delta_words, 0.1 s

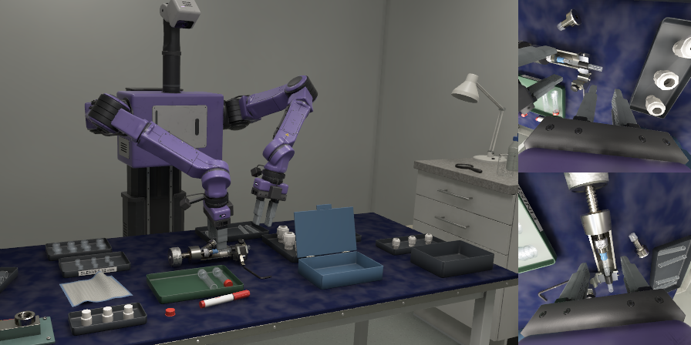R -103 512 1547, 3 96 27, -42 -23 88, 58. L 27 465 1593, -19 98 -9, 89 21 41, 30. Base. Camera 581, 1 20 98, 100 -4 0

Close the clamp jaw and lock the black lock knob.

R left 37 up 8 near 15 tipaway 2 cw 2 tipright 13 L left 27 near 11 tipaway 2 tipright 4 B500500500
